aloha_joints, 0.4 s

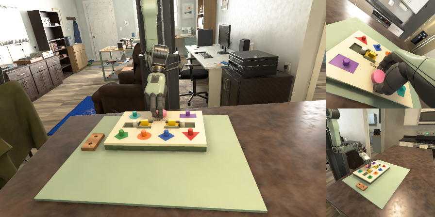R joints -17 -15 124 -15 -76 24, 462 80 65, 0 0 -100, 99 -13 0, 45, tips 18 24 149, 31 87 150, 8 87 150, -14 52 68. Torso joints 813. Base. Camera 1224 211 426, -90 -14 -41, -12 99 -7
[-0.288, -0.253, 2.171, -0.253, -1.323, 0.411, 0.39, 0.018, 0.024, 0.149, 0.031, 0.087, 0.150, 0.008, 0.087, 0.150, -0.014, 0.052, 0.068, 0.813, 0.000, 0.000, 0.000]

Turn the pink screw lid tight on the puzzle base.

[-0.472, -0.165, 2.095, -0.570, -1.599, 0.995, 0.26, 0.019, 0.035, 0.147, 0.030, 0.081, 0.149, 0.008, 0.081, 0.148, -0.014, 0.051, 0.068, 0.813, 0.000, 0.000, 0.000]
